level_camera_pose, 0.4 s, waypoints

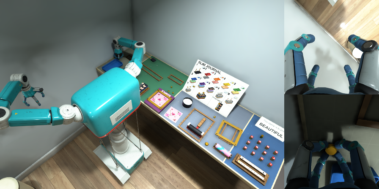R -252 1182 1471, -3 100 4, 11 4 -99, 22, tips 0 -19 122, 18 0 122, 0 17 122, -18 0 122. L -762 986 756, 0 100 -1, 73 -1 -68, 93, tips 0 53 123, 53 0 124, 0 -53 123, -54 0 123. Base. Camera 1194, 0 77 63, 100 1 0
R437796618497600504511504401022t500500500i500500500m500500500r500500500 L310747439500600499573499432093t500500500i500500500m500500500r500500500 B500500500

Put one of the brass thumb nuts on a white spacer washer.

R438796617500600501511501401020t500502499i497500499m500498499r503500499 L310747439500600500572500431094m500499500
